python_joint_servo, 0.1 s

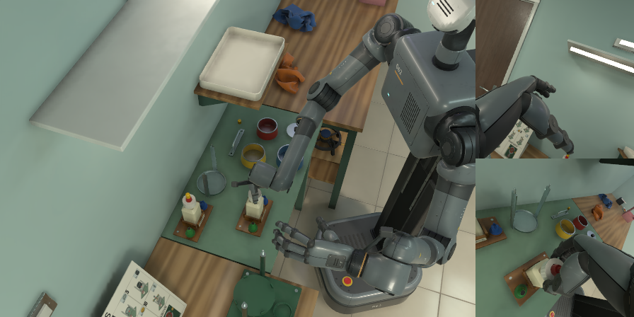R joints 42 6 -56 61 27 -101 151, 556 -38 162, 4 22 -97, -13 -97 -23, 43, tips 18 17 124, 26 77 125, 6 76 124, -14 43 56. L joints 7 25 38 124 86 -72 30, 525 332 608, 32 -89 -31, -91 -20 -36, 96, tips 17 13 122, 29 -106 124, 6 -107 125, -18 -107 121. Torso joints 863. Base. Camera 734 793 1564, -9 -58 -81, -98 19 -3
right.servo_j([0.739, 0.105, -0.986, 1.068, 0.477, -1.771, 2.644])
right.gripper.move(0.043)
right.move_thumb(0.018, 0.017, 0.124)
right.move_index(0.026, 0.077, 0.125)
right.move_middle(0.006, 0.076, 0.124)
right.move_ring(-0.014, 0.043, 0.056)
left.servo_j([0.125, 0.429, 0.660, 2.167, 1.494, -1.254, 0.518])
left.gripper.move(0.096)
left.move_thumb(0.017, 0.013, 0.122)
left.move_index(0.029, -0.106, 0.124)
left.move_middle(0.006, -0.107, 0.125)
left.move_ring(-0.018, -0.107, 0.121)
torso.move(0.863)
base.move(0.000, 0.000, 0.000)

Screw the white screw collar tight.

right.servo_j([0.737, 0.179, -1.067, 1.164, 0.477, -1.720, 2.480])
right.gripper.move(0.045)
right.move_thumb(0.018, 0.016, 0.124)
right.move_index(0.026, 0.079, 0.125)
right.move_middle(0.006, 0.078, 0.124)
left.servo_j([0.126, 0.430, 0.659, 2.169, 1.493, -1.254, 0.521])
torso.move(0.862)
